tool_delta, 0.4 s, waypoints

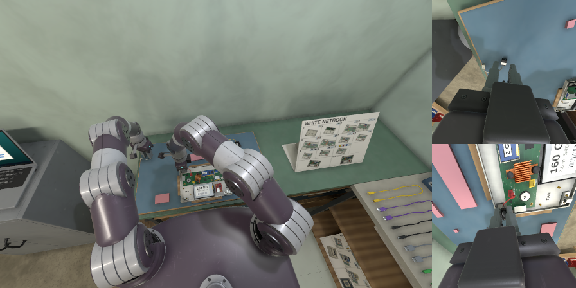R -167 788 398, 0 100 0, 16 1 -99, 13. L -384 796 488, 0 100 0, 97 0 -24, 24. Base. Camera 851, 0 81 58, 100 0 0

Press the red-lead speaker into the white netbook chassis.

R501499505500500500487 B500500500
